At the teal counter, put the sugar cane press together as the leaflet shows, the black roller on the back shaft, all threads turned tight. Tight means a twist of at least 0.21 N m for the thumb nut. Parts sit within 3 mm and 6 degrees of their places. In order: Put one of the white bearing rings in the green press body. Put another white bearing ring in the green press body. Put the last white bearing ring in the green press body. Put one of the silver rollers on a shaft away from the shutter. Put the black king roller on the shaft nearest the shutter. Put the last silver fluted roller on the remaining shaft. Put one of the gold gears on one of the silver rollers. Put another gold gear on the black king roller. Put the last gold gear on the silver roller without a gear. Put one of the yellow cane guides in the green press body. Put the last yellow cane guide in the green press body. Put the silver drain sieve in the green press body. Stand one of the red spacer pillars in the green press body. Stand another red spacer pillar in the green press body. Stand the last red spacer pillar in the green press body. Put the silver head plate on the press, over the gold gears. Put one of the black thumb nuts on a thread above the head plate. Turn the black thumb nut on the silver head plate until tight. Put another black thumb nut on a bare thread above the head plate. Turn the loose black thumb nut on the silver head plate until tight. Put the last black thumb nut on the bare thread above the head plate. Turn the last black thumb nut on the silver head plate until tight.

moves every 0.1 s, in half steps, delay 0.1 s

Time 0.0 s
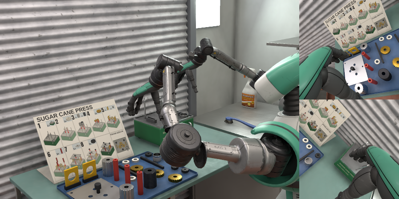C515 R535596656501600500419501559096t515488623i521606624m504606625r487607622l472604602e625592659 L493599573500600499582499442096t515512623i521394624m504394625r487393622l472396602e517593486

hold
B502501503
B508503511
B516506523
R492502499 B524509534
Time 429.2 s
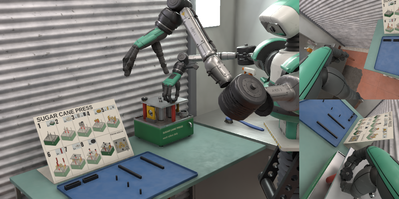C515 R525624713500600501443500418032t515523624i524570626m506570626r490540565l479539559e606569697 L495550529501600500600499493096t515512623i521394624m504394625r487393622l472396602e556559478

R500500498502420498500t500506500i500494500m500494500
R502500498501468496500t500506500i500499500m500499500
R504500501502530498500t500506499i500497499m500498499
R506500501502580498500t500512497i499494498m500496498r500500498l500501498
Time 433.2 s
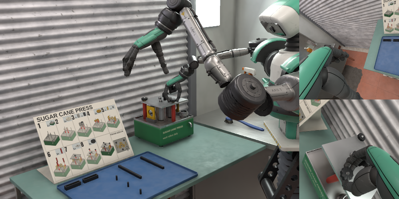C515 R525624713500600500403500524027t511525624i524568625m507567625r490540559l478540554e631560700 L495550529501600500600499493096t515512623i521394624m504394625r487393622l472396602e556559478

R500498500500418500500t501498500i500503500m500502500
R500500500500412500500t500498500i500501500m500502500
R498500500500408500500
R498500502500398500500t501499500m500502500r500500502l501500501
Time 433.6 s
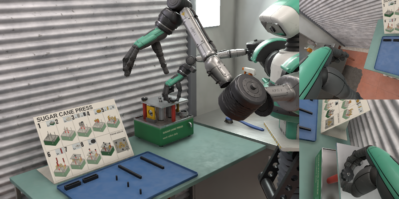C515 R525624713501600501405501468032t512523624i524570625m506569625r490540559l478540554e625564700 L495550529501600500600499493096t515512623i521394624m504394625r487393622l472396602e556559478

R498500502500386500500t503502500m500499500r500500507l500499506e390532489
R498500500500380500500t503506500i500496500m500495500
R496498501500382500500t502505500m500495500l500499504
R500502498500408498500t500504500i500496500m500495500
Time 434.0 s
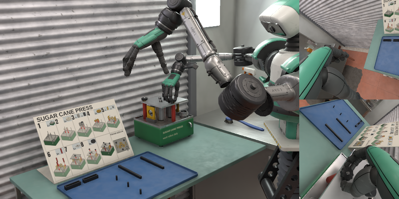C515 R525624713499600501446501416030t515524624i524569625m506568625r490540565l479539558e608568698 L495550529501600500600499493096t515512623i521394624m504394625r487393622l472396602e556559478

R502500498501452496500i499498500m500499500
R504500499504510497500t500509498i499496499m500498499r500500498l500500498
R504500501502566498500t501516496i499494498m500496498r500500497l501500497
R507498503500604500500t501518495i499493498m499494497
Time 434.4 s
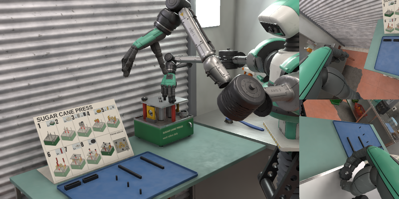C515 R524624713500600501474501403025t514526624i524567625m506565625r490540565l479539559e600570695 L494551529501600500600499493096t515512623i521394624m504394625r487393622l472396602e556559478

R506498499500622500500t504518495i499492498m499493497r500500497l501501497
R504498497500620500500i499491498r500500497
R501498496500610502500t505516496l500500498
R501498494500598502500r500500497l500500498
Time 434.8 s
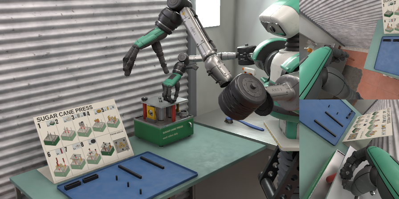C515 R525624714501600501413502451023t512528624i524567625m505564624r490540561l479540555e623564700 L495550529501600500600499493096t515512623i521394624m504394625r487393622l472396602e556559478

R501498494500592502500
R501498494500588502500t506517495m500494498r500500497l500501498
R501498494500584502500t506515496i498492498
R499498494501560504500t503507498i499496499m500497499r500500499
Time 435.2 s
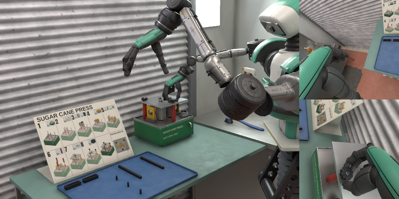C515 R526624714501600501401501512023t512528624i524567625m505564624r491540559l479540553e631560700 L495550529501600500600499493096t515512623i521394624m504394625r487393622l472396602e556559478

Rt500499500i501500500m500500499r500500501l500499501
Rt500499500i501501500m500501500
R499498494500502500500t500499500i500502500m500502500
Rt501498500i500503500m500502500r500500501
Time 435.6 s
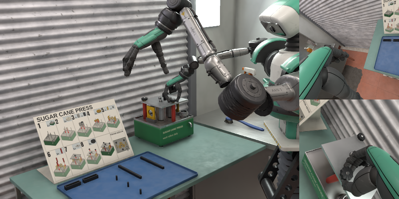C515 R525624713500600501405500530026t511525624i525568625m505565624r491540559l479539553e632560700 L495550529501600500600499493096t515512623i521394624m504394625r487393622l472396602e556559478

Rt501497500i500504500m500503500
R500498498t501497500i500502500m500503500
hold
R500498502500498500500t501499500r500500501l500500501
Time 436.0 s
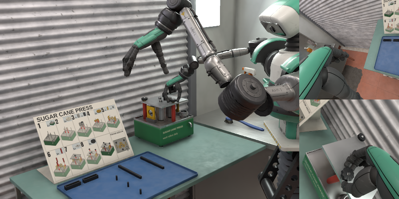C515 R525624713500600501405500531033t512522624i524571625m505569625r491540560l479539554e632560700 L495550529501600500600499493096t515512623i521394624m504394625r487393622l472396602e556559478

R500500502500476500500t502500500m501501500r500500503l500500503
R500500500500446500500r499501503
R500500500500426500500t502500500i499500500m501501500r499501503l500500503
R498498502500416500500r500500502l500500503
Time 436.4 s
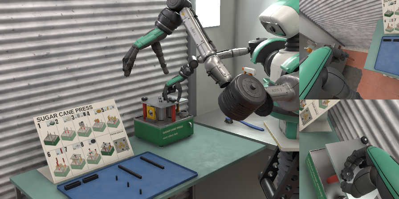C515 R525624713500600501400500508034t514522624i524571625m506570625r490540563l478539556e631560700 L495550529501600500600499493096t515512623i521394624m504394625r487393622l472396602e556559478

R498498500500410500500r500500502
R498498500500404500500r500500502
R498500500500394500500r500500502l501500501
R498500500500384500500t501502500i500498500m500498500
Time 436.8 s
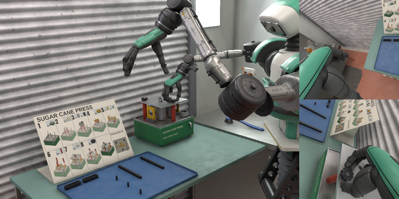C515 R525624713500600501415501447034t514522624i523571625m506571625r490541565l478539559e619566700 L495550529501600500600499493096t515512623i521394624m504394625r487393622l472396602e556559478

R498500500500380500500t501504500i500495500m500496500
R498502500500386498500
R500500498502422498500t500504501i501500500m500496501
Rm500496501
